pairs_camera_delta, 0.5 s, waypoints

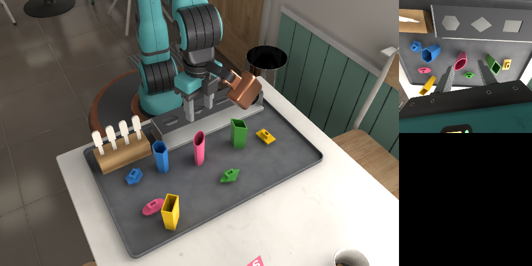R -1 -57 884, 1 68 73, 70 -52 48, 54. Camera 770, -2 -68 -73

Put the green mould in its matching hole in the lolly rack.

position x=+104 y=+12 z=+45 rotation rx=+0.4 ry=-1.4 rz=-2.3
